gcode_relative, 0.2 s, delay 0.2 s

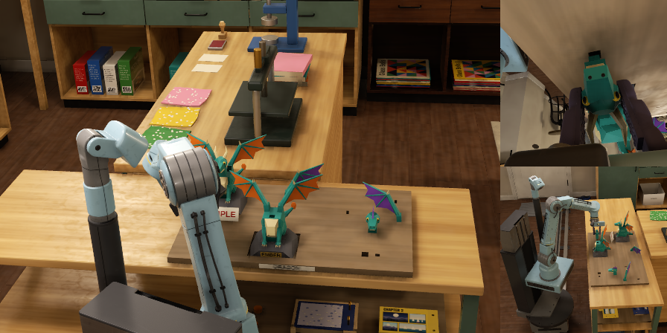R 355 255 72, 14 -40 -91, 94 33 0, 32. Base. Camera -963 -657 1073, 76 45 -47, 49 -87 -4

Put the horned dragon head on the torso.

G91 G1 X3.3 Y-9.1 Z44.1 A6.0 B-6.7 C-16.4 S0.3
